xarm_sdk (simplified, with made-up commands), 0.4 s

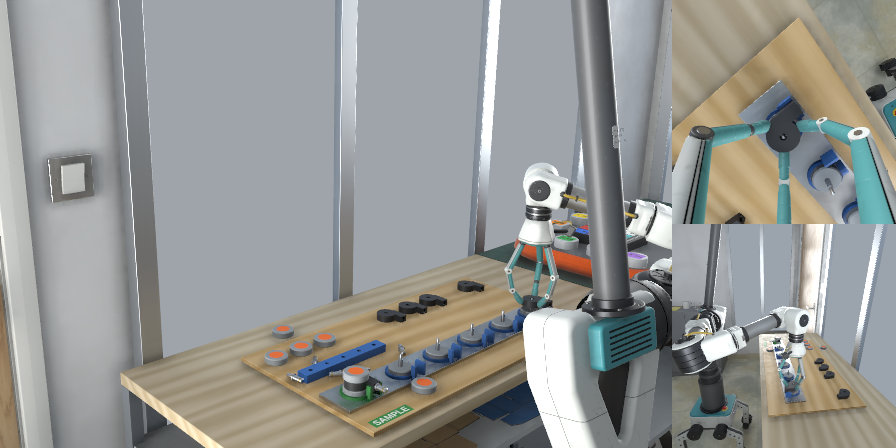R 537 -448 60, -1 0 -100, -45 89 0, 37, tips 0 -26 199, 21 12 199, -22 13 199. Base. Camera -555 967 742, 77 -58 -28, -60 -80 1
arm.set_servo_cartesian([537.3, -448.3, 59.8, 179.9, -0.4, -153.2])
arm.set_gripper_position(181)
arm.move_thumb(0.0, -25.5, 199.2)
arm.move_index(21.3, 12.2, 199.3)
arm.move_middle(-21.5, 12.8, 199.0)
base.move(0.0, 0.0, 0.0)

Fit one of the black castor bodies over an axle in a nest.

arm.set_servo_cartesian([537.6, -448.1, 50.0, 179.9, -0.3, -153.2])
arm.set_gripper_position(109)
arm.move_thumb(0.0, -19.6, 197.7)
arm.move_index(15.1, 6.8, 197.3)
arm.move_middle(-15.9, 6.9, 197.0)
base.move(0.1, -0.1, 0.0)
